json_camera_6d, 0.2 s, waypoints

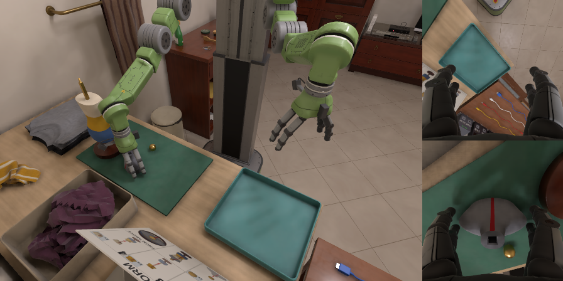R -315 81 932, 1 72 69, -54 -58 61, 126, tips 18 -74 146, 18 74 147, -18 74 147, -18 -74 147. L 249 -9 651, 1 72 69, 97 -18 18, 126, tips 18 74 147, 18 -74 147, -18 -74 147, -18 74 147. Base. Camera 739, -1 -72 -69
{"right": {"position": [-0.315, 0.081, 0.932], "rotation": [-0.841, 0.377, -0.387, -0.541, -0.578, 0.611], "gripper": 0.126, "thumb": [0.018, -0.074, 0.146], "index": [0.018, 0.074, 0.147], "middle": [-0.018, 0.074, 0.147], "ring": [-0.018, -0.074, 0.147]}, "left": {"position": [0.249, -0.009, 0.651], "rotation": [-0.249, -0.670, 0.700, 0.969, -0.176, 0.176], "gripper": 0.126, "thumb": [0.018, 0.074, 0.147], "index": [0.018, -0.074, 0.147], "middle": [-0.018, -0.074, 0.147], "ring": [-0.018, 0.074, 0.147]}, "base": [0.000, 0.000, 0.000]}

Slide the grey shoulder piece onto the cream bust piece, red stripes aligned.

{"right": {"position": [-0.314, 0.082, 0.933], "rotation": [-0.841, 0.380, -0.385, -0.541, -0.584, 0.606], "gripper": 0.111, "thumb": [0.018, -0.064, 0.147], "index": [0.018, 0.062, 0.147], "middle": [-0.018, 0.063, 0.147], "ring": [-0.018, -0.062, 0.147]}, "left": {"position": [0.249, -0.009, 0.650], "rotation": [-0.249, -0.670, 0.699, 0.969, -0.176, 0.176], "gripper": 0.126, "thumb": [0.018, 0.074, 0.147], "index": [0.018, -0.074, 0.147], "middle": [-0.018, -0.074, 0.147], "ring": [-0.018, 0.074, 0.147]}, "base": [0.000, 0.000, 0.000]}
